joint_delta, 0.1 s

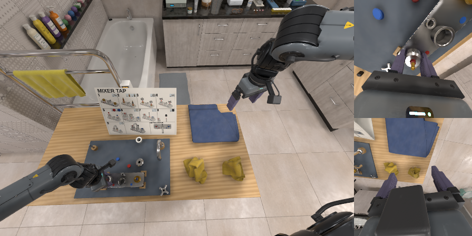R joints -24 131 25 116 -67 30 140, 421 -372 1204, 0 0 -100, 0 -100 0, 94. L joints 86 51 -120 109 -59 -13 -115, 396 285 896, 0 0 -100, -98 -18 0, 40. Torso joints 760. Base. Camera 221 -23 1636, 45 -17 -87, -35 -94 0

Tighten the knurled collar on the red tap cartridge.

L501501499500501501497490 B500500500
